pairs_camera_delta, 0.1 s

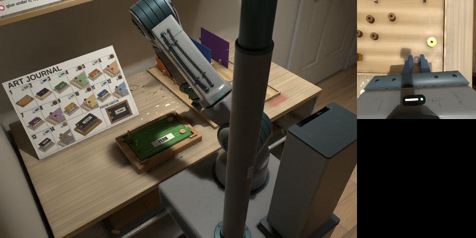R 134 -37 1298, 43 43 79, 64 48 -60, 19. Base. Camera 863, -5 -75 -66

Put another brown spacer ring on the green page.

position x=-6 y=-3 z=-9 rotation rx=+0.0 ry=+0.2 rz=+0.2 grip=-19 | base forward=+0 left=+0 turn_left=+0.0
